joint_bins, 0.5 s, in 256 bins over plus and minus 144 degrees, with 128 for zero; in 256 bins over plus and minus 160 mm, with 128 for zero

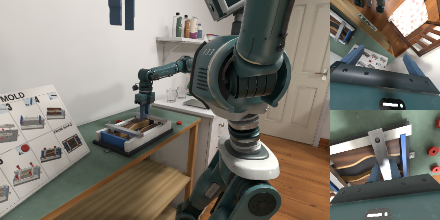R joints 68 74 -81 123 -103 82 79, 359 -309 918, 2 0 -100, -49 -87 0, 26. L joints -11 136 47 101 -38 103 -138, 332 252 1308, 0 0 -100, 0 100 0, 110. Torso joints 430. Base. Camera 223 721 1262, 3 -96 -28, -100 -4 4

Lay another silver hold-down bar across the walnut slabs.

127 128 128 128 127 127 128 0 128 128 128 128 128 128 128 255 128 128 128 128
